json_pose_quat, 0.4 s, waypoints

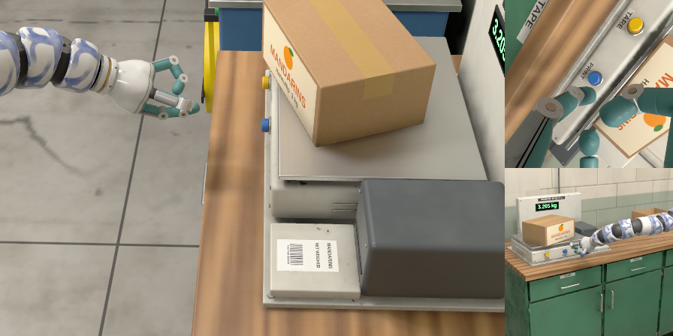R 318 -970 955, -44 -73 -53, -27 -45 85, 10, tips 0 0 146, 17 10 109, -17 10 108. Camera -451 -362 1755, 51 -50 -70, -69 -72 1
{"arm": {"position": [0.318, -0.970, 0.955], "rotation": [0.467, 0.843, -0.234, -0.130], "gripper": 0.010, "thumb": [0.000, 0.000, 0.146], "index": [0.017, 0.010, 0.109], "middle": [-0.017, 0.010, 0.108]}}

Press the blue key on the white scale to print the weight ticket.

{"arm": {"position": [0.319, -0.970, 0.955], "gripper": 0.086, "thumb": [0.000, -0.063, 0.152], "index": [0.053, 0.031, 0.147], "middle": [-0.054, 0.031, 0.146]}}
